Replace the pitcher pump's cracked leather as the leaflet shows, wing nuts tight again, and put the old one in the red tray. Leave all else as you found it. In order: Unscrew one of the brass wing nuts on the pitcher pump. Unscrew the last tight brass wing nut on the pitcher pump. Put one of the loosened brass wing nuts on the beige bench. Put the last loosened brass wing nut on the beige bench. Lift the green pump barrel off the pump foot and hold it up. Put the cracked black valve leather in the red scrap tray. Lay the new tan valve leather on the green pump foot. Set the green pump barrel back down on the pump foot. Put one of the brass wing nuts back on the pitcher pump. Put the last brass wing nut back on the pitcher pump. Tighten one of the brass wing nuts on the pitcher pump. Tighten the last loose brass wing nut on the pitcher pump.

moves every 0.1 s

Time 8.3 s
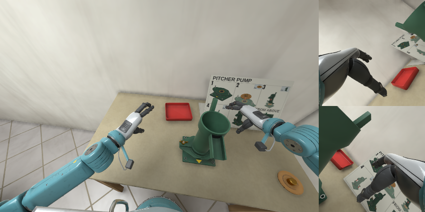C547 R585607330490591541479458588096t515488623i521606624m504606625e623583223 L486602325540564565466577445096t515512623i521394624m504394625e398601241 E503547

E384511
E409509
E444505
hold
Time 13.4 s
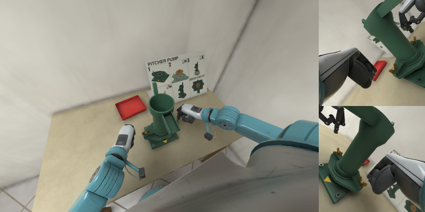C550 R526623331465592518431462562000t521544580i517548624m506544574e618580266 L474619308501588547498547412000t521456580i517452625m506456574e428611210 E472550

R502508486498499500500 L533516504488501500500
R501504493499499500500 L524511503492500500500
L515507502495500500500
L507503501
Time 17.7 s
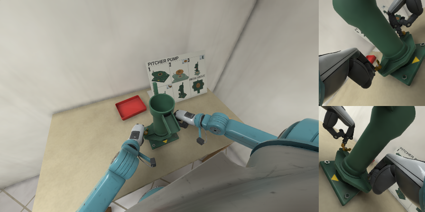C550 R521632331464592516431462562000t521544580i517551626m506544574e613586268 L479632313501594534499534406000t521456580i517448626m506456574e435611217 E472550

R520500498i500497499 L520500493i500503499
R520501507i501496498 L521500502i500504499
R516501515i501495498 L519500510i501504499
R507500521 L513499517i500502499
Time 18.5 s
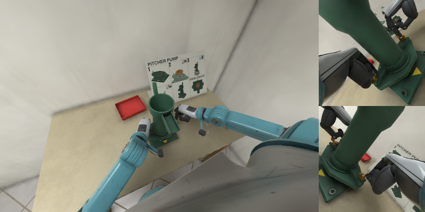C550 R523632341465592516431462562000t521544580i518543622m506544574e615580278 L484632322501594534498534406000t521456580i518456623m506456574e442611224 E472550

R480499495 L479500502i499494503
R484499486 L480500493i499495502
R491499480i499503501 L484500486
R500500478 L492501481
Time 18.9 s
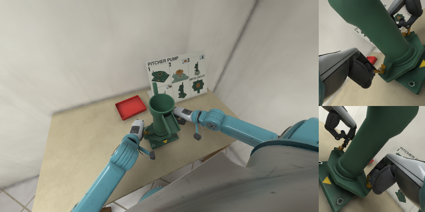C550 R518632335465592517431462562000t521544580i517549625m506544574e611587273 L478632319501594534498534406000t521456580i517449626m506456574e436610221 E472550

R509501480i500501500 L500501479
R516501487i501494497 L509500482
R520500495i501491497 L516500487
R520500505i502489496 L520500495i500504499
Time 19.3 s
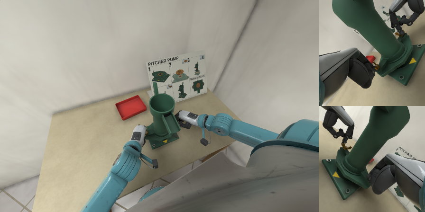C550 R524632331464592516431462561000t521544580i517547624m506544574e616582268 L481632312501594534499534406000t521456580i517448626m506456574e437612216 E472550

R517500513i501495499 L521500502i501505499
R510500519i501494497 L519500511i501505498
R502500522i501495498 L513499517
R493500519 L503499520i500501500
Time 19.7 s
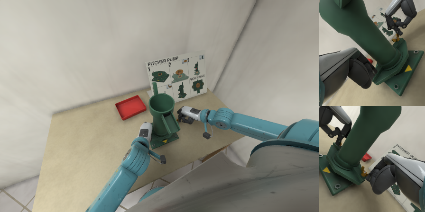C550 R527632338465592516431462561000t521544580i519537620m506544574e618577275 L487632317501594534498534406000t521456580i518456623m506456574e443612220 E472550

R485500514 L494499520i499497501e496495516
R480500506i500500499 L487500515e490495512
R479500497 L481500509i499496502
R482500487i500501501 L479500500i499494502
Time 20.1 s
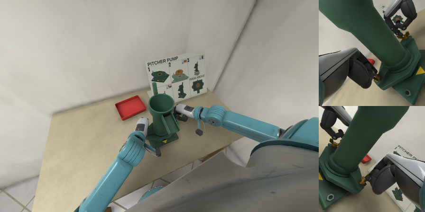C550 R520632340465592517431462561000t521544580i519537619m506544574e613583278 L482632322501594534498534406000t521456580i518455623m506456574e440610225 E472550

R486500479i499503502 L480500493i499494502
R496502477 L486501485
R505501481i500498499 L493501482i499496501
R507500488 L498500487
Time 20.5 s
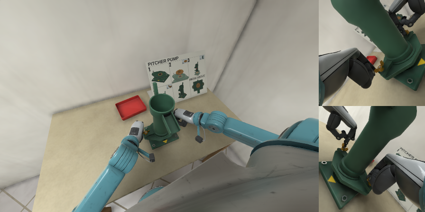C550 R519632332465592516431462561000t521544580i518544623m506544574e612586271 L477632317501594534498534406000t521456580i517450625m506456574e436611220 E472550

R503500494
hold
L501501499
R502500499 L502500498
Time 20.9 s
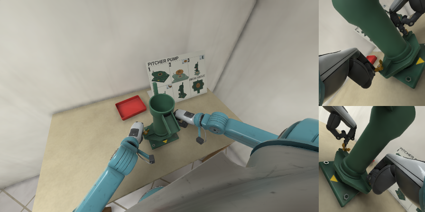C550 R520632332465592516431462562000t521544580i518543622m506544574e613585270 L478632316501594534499534406000t521456580i517451625m506456574e435611219 E472550

R509500496i501496498 L505500492
R516500494 L509500486
R519500500 L515500488i500499500
R518500509 L519500495
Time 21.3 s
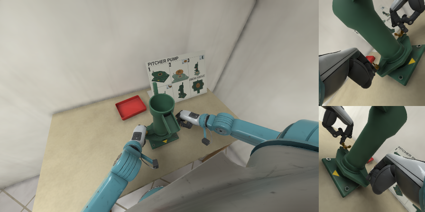C550 R526632332465592516431462562000t521544580i519539620m506544574e617580269 L482632313501594534499534406000t521456580i517452625m506456574e437612216 E472550

R512500518 L520500505
R504500521i498504502 L517500511
R494499519i498507503 L511499517i499497501
R487500515i498507503 L502499520e502496519
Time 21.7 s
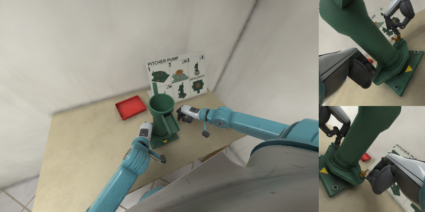C550 R526632339465592516431462561000t521544580i518544623m506544574e617577277 L487632318501594534498534406000t521456580i518455624m506456574e443612220 E472550

R482500508i499506502 L493499519
R480500500 L487499515i499495502
R482499491 L481500508
R486499484i499504502 L479500500i499495502
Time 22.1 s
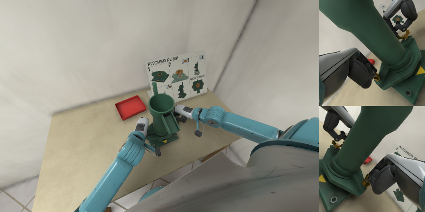C550 R519632338465592516431462562000t521544580i517548624m506544574e612584277 L482632322501594534498534406000t521456580i517452625m506456574e440610225 E472550

R494500480i499505502 L481500491i499496501
R503500479 L485500484
R512500482i500498499 L493500481
R517500489 L502500480
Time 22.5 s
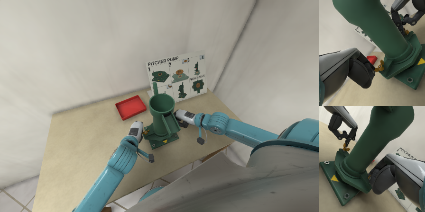C550 R521632331465592516431462562000t521544580i516554626m506544574e614585270 L477632316501594534498534406000t521456580i517450625m506456574e436611219 E472550

R520500499i501495499 L511501483
R520500507i501493498 L516500489i500499500
R515500516 L520500498
R508500521i501495498 L520499506e514499510
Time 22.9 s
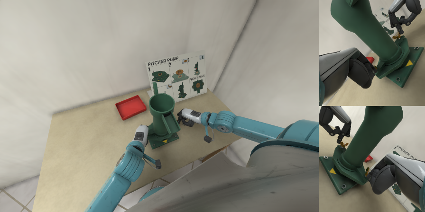C550 R527632334464592516431463561000t521544580i518546624m506544574e619577272 L484632313501594534498534406000t521456580i517454624m506456574e440612216 E472550

R499500522i501494498 L515500513i500498501
R491500519 L509500517i500498501
R483500511i500499500 L500499519
R480499503i499504501 L493499518
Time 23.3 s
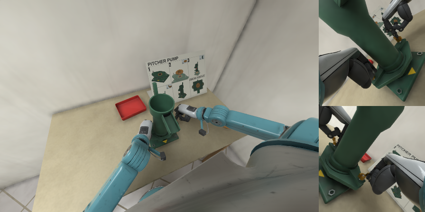C550 R523632340465592516431463562000t521544580i518544623m506544574e615579279 L487632320501594534499534406000t521456580i518452625m506456574e443611222 E472550

R481499494i499503501 L486500513
R485499488 L482500507
R492500487 L484499501
R498500489 L490500496
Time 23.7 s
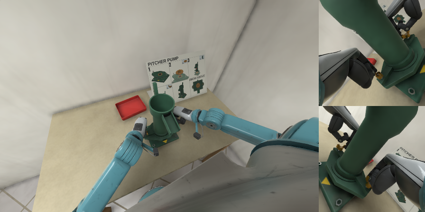C550 R518632336465592516431462562000t521544580i518546624m506544574e612586275 L480631322501594534498534406000t521456580i518452625m506456574e439610224 E472550

R501500492i500502501 L494501495
R502500494 L496500496
hold
R501498500 L499499499
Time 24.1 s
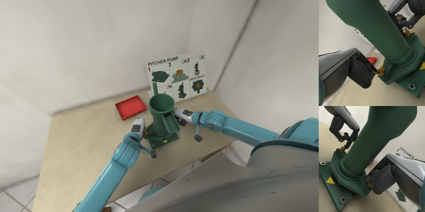C550 R518632334465592516431462562000t521544580i518547624m506544574e612585273 L479632321501594534498534406000t521456580i518452625m506456574e438611222 E472550

R500490502499500499500 L501490501499500500500
R499482502499500497500 L503481501498501500500
R501484501497499492500 L504483498493504501500
R505491499494498487500 L504492493487506502500
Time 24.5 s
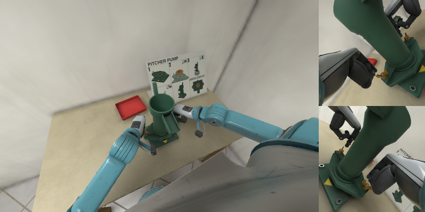C550 R519626334472595513427470562000t521544580i518548624m506544574e613583277 L480626320501596527495527404000t521456580i518452625m506456574e438610226 E472550

R507495498492498485500 L504496491485508502500e494492521
R507496498493499485500 L504497491485508502500
R506497497494499486500 L503497492486507502500
R506498498495499488500 L503497493489506501500
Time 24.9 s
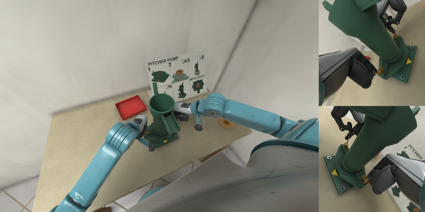C550 R523624333493600503422492563000t521544580i518548624m506544574e612579287 L482625315500600506484506402000t521456580i518452625m506456574e436606234 E472550

R504498499496499492500 L502498495492504500500
R502499499497499495500 L501499497495502500500
L501499499497501500500
L500500500
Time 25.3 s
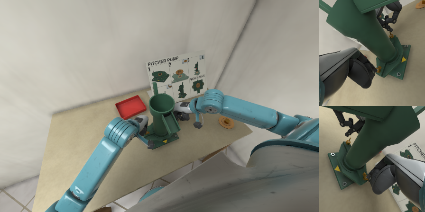C550 R524624332500600500421500562000t521544580i518548624m506544574e611578291 L482624314500600500481500402000t521456580i518452625m506456574e437605237 E472550

L500500500
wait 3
Lt500500503i499497501m500500501
Lt500501515i499483504m500499512
Lt497517537i501468504m499490532
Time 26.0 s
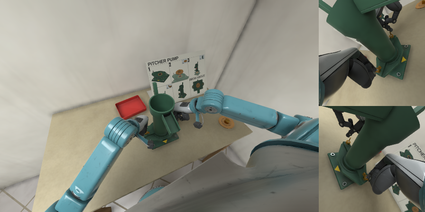C550 R524624332499600500421500562000t521544580i518548624m506544574e611578291 L482624314501600500481500402000t521456588i517443627m506457581e437605237 E472550

Lt495545542i504454501m499461547
Lt495554528i505462498m500441538
Lt497543508i505475497m502447519
Lt499519498i504487497
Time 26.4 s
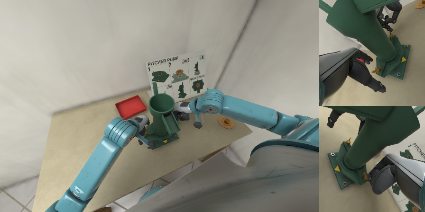C550 R524624332499600500421500562000t521544580i518548624m506544574e611578291 L482624314501600500481500402092t515508624i522401627m506400626e437605237 E472550

Lt500507498i503491497m501489499
Lt500503499
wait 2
Rt500500503i499504501m500500501
Rt499498517i499515503m499501513
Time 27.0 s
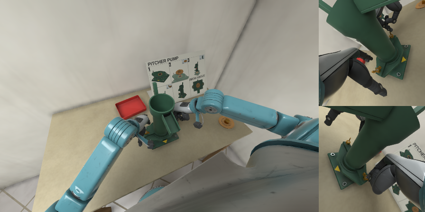C550 R524624332499600500421500562000t521544581i517548625m506544574e611578291 L482624314501600500481500402096t515512623i524398626m507394625e437605237 E472550

Rt497481538i501536504m499514535
Rt495452540i503548500m499545547
Rt496449527i505537499m500554537
Rt498461508i504520497m501545517
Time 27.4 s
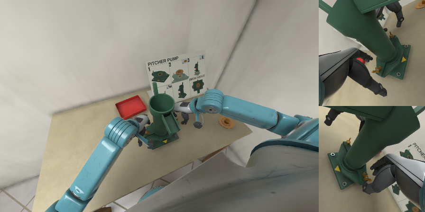C550 R524624332499600500421500562064t516507625i519593627m505579623e611578291 L482624314501600500481500402096t515512623i524398626m507394625e437605237 E472550

Rt499482499i504512497m501523503
Ri503507498m501513500
Rt500496499
hold
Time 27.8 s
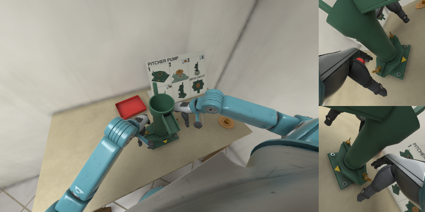C550 R524624332499600500421500562096t515489624i523602625m506603626e611578291 L482624314501600500481500402096t515512623i524398626m507394625e437605237 E472550

hold
hold
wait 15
R498502503500501499500t500503501i500497501m500497500 L501502503500501501500t500491502i500501500m500505501
R496504505500502499500t500509501i500491501m500491500 L502505507500502501500t500486502i500507500m500510501
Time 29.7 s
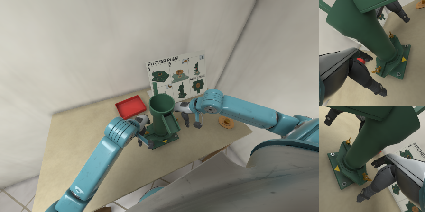C550 R524624333500600500422500562096t516488623i524605625m506606625e610579291 L482625314500600500480500402096t515511623i524399626m507395625e437605237 E472550

R496506506500503500500t500511501i500488501m500488500 L502506509500503500500t500484501i500509499m500513500
R497506506500503500500t499512501i500489500m500488500 L501506508t500488500i500506499m500511500
R498506503t499512500i500490500m500488500 L501506505501501500500t500490500i500507499m500511500
R499507502500501500500t499512500i500489500m500488500 L501506503501501500500t500488500i500511500m500512500
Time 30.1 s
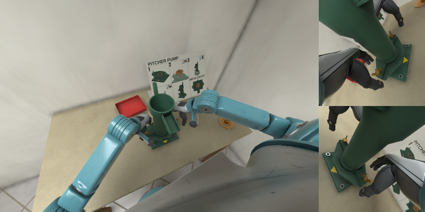C550 R522627335500600500424500565075t515502625i524591626m506591625e607582291 L483627317500600500478500403070t515494624i524408625m507409625e437604239 E472550

R499507501t500511500i500489500m500488500 L500507501t500486500i500512500m500512500
R499507501t500511500i500490500m500488500 L500507501i500512500m500512500
R500506500t500510500i500489500m500488500 L500507501t500491500i500512500m500512500
R500505500t500503500i500495500m500495500 L500506500t500498500i500505500m500505500
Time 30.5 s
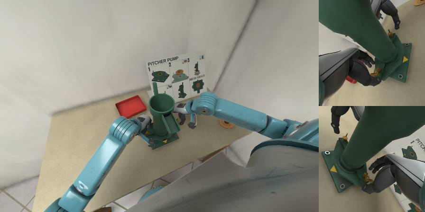C550 R522630335500600500424500565047t515515625i524578626m506577625e607584290 L483630318500600500477500403042t515480625i524423626m507424625e437604238 E472550

R500505500t500502500i500494500m500495500 L500505500t500498500i500505500m500505500
R500505500t500503500i500494500m500495500 L500505500t500497500i500505500m500505500
Ri500494500 Lt500496500
Rt500505500i500493500m500495500 Lt500495500i500506500m500505500
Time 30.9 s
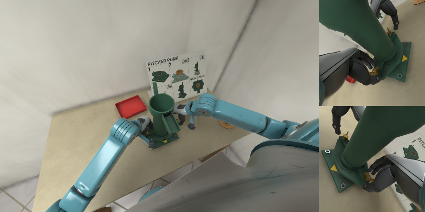C550 R522632335500600500424500565037t515518625i524570626m506570625e607584290 L483632318500600500477500403032t515477625i524430626m507431625e437605237 E472550

Rt500505500i500493500m500495500 Lt500495500i500505500m500505500
Rt500505500i500493500m500495500 Lt500495500i500506500m500505500
Rt500506500i500493500m500495500 Lt500495500i500506500m500506500
Rt500506500i500493500m500495500 Lt500495500i500506500m500506500
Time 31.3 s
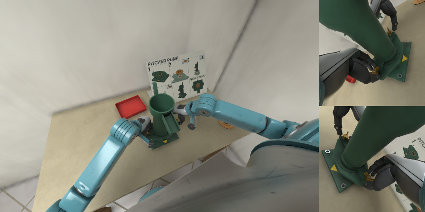C550 R522632335500600500424500565024t515524625i524562626m506564626e607584290 L483632318500600500477500403020t516472625i524436626m507436626e437605237 E472550

Rt500506500i500494500m500495500 Lt500495500i500506500m500506500
Rt500506500m500495500 Lt499495500i500505500m500505500
Rt500506500m500495500 Lt499494500i500504500m500501500
Rt500506500i500499499 Lt500496498i500502499m500503498
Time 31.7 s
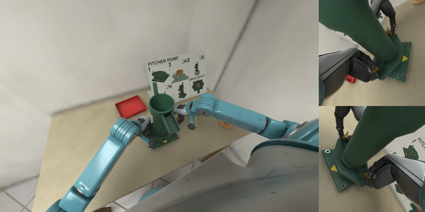C550 R522632335500600500424500565013t515530625i524557626m506559626e607584290 L483632318500600500477500403012t515468625i524442626m507440626e437605237 E472550

Rt500503499i499496499m500499499 Lt501491497i499503498m499505497
Rt501507498i499494498m500497498 Lt501489496i499504498m499507497
R500496500t501511496i498492497m500495497 L500496500t501491498m500505498
R500488500t501512496i499492497 L500488500t500491498m500506498
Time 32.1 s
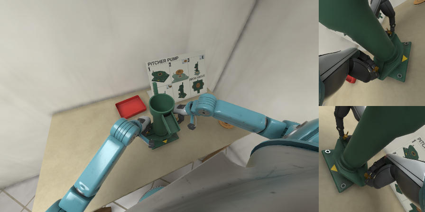C550 R522631335500600500424500565010t515532625i524556626m506558625e607584290 L483631318500600500477500403010t516466624i524443625m506441626e437605238 E472550

R506484499t501513496i499492497m500494497 L499484495
R517487496i499492498 L496487484
R528494492500501500500t502512497 L494494472
R536501489t503512497 L493500464
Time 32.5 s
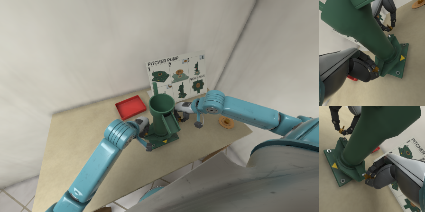C550 R529626334500600500425500566009t514533624i525555626m506558625e614576289 L482626312500600501477501403010t516466625i524443625m506441626e435606234 E472550

R538508488e527464479 L492508461t500489496i499504499m500507497
R535520490t504513496m499494498e518481474 L492520464t501488496i499505499m500508497
R530532492 L493531469i499505498
R519537495 L496537482t500492498i500503499m499506498
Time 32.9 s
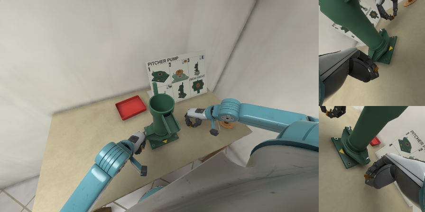C550 R542632330500600500425500566009t514533624i525555626m506557625e622567279 L479632298500600501477501403009t516466624i524443625m507441626e430610219 E472550

R507536498500499499500 L499536494m499506497
R501529500 L500529499
R500520500i497492496 L500520500t500491497i499503499
R500513499 L500513500i499502499
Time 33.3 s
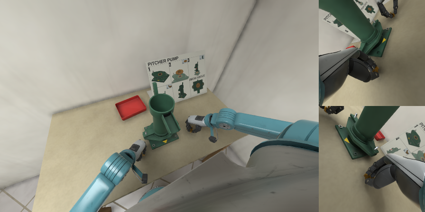C550 R545646329500600500424500565008t515533624i525555626m506557625e620572277 L478646295500600500477500403009t516466624i524444625m506441625e430611214 E472550

R500510500 L500510500
R500506500 L499506500
hold
hold
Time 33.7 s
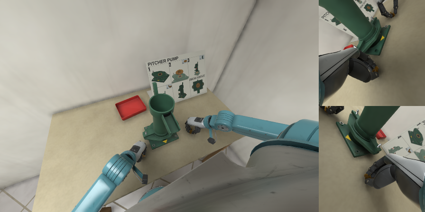C550 R545649329501600500424500565008t515533624i524555625m505557625e619574276 L478649295500600500477500403009t516466624i524443625m506441626e430611213 E472550

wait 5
Rt502507498i499496499m500497499 Lt500496499i500501500m500503499
Rt501500500i500499500m500499500 Lt500501500i500501500m500501500
Rt500499500i500501500m500501500 Li500499500m500499500
Rt500499500i500502500m500502500 Lt500501500i500498500m500498500
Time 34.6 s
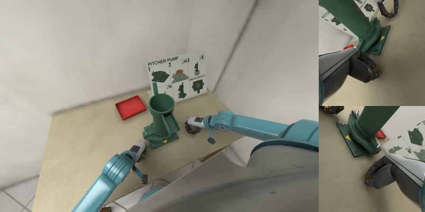C550 R545649329500600500424500565010t515531624i524556626m505557625e619574276 L478649295500600500477500403011t516467624i524443625m506440626e430611213 E472550

Rt500498500i500502500m500503500 Lt500501500i500497500m500497500
Rt500498500i500503500m500503500 Lt500503500i500496500m500497500
Rt500492500i500511500m500510500 Lt500508500i500490500m500492500
Rt501494500i500511500
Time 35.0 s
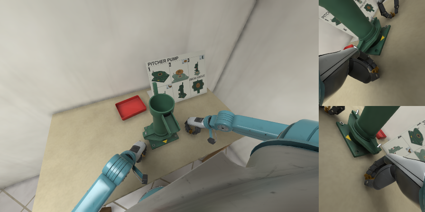C550 R545649329501600500424500565018t514528625i524560626m505562625e619574276 L478649295500600500477500403019t516471624i524438625m506436626e430611213 E472550

Rt501496500m501508500 Lt499505500
Lm500498499
Li500499500
hold
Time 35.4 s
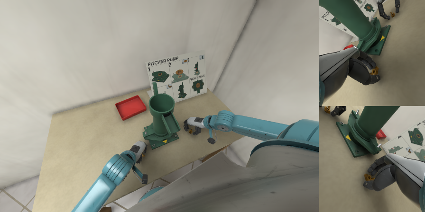C550 R545649329501600500424500565030t515524624i524569626m506569625e619574276 L478649295500600500477500403030t515476624i524431625m506431625e430611213 E472550

R500495499 L500493500
R500487499 L500481500e496498508
R501478500 L500471501500500497500t500505500i500494500m500494500e494497509
R500471500 L497468503499499491500t500511500i500488500m500489500
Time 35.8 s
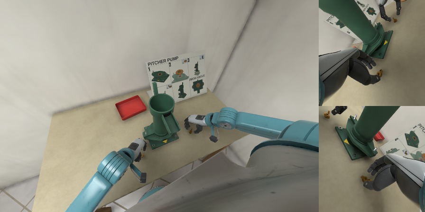C550 R545644329500600500424500565030t515524624i524569626m506570625e621571277 L478642295501600500477501403031t515476624i524430625m506430625e428610215 E472550

R500470500 L495470505498497486500t500516500i500484500m500484500
R500473500 L495475505498497483500t500518500i500482500m500482500
R500479500 L496480507498497481500t500519500i500482500m500482500
R500486500 L496483509498497480500t500519499i500485500m500482500
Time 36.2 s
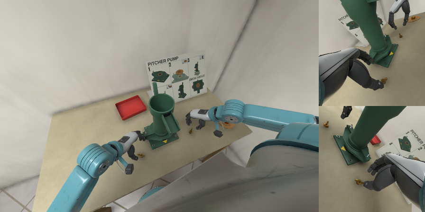C550 R545632329500600500424500565030t515524624i524569626m506570625e623564278 L477630298529596498482504402077t515499625i524406625m506407625e425609215 E472550

R500492500 L497484511498496481500t500516498i500487499m500484500
L499485512498496481500
L500485514498497481500t500505499i500495499
L501486515498497481500i500497500
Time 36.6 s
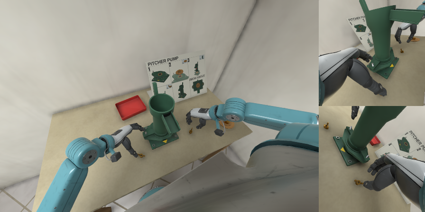C550 R545630329501600500424500565030t515524624i524569626m506570625e624563278 L478623303554584498488505401096t515512623i524396624m506394625e424609216 E472550

L502487516498496480500
L503488517498496480500i500499500
L504487517499497481500
L504487518499497481500e501498508
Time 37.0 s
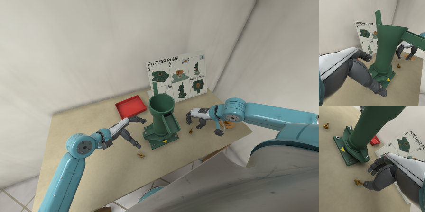C550 R545630329501600500424500565030t515524624i524569626m506570625e624563278 L480616310576565499495505400096t515512623i524394624m506394625e426609218 E472550

L505487519498496481500e498497510
L506488519498496481500e496496511
L507486519498496481500e495495511
L507485519498496481500e494494512
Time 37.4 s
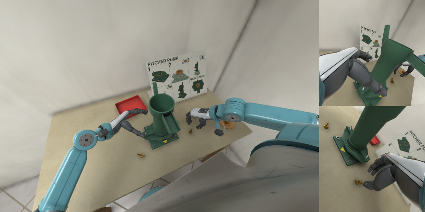C550 R545630329501600500424500565030t515524624i524569626m506570625e624563278 L483610319591541502501503400096t515512623i524394624m506394625e424607223 E472550

L510485518498496481500e496494513
L515486518498496482500e500495513
L523491514499497486500e508498512
L532499508500498492500e517502510
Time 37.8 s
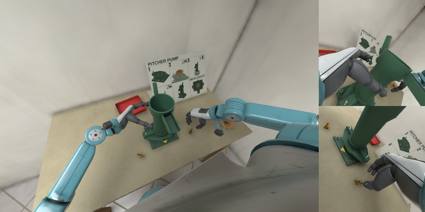C550 R545631329501600500424500565030t515524624i524569626m506570625e624563278 L491604326598519506506500400096t515512623i524394624m506394625e425605229 E472550

L536503504500499497500
L532505502
L524504501t500490501i500505501m500506500
L518504501t500484501i500511501m500511500
